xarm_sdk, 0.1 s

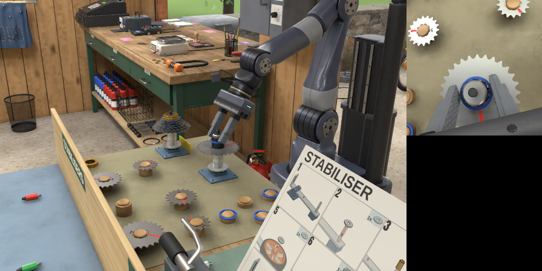R 441 47 999, 54 5 -84, 10 -99 1, 41. Base. Camera 987 1044 1457, -42 -83 -37, -89 45 -1
arm.set_servo_cartesian([441.1, 46.7, 999.2, 179.3, -33.1, 6.1])
arm.set_gripper_position(319)
base.move(0.0, 0.0, 0.0)

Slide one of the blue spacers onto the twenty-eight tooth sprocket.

arm.set_servo_cartesian([441.7, 45.9, 993.0, 179.3, -33.1, 6.2])
arm.set_gripper_position(174)
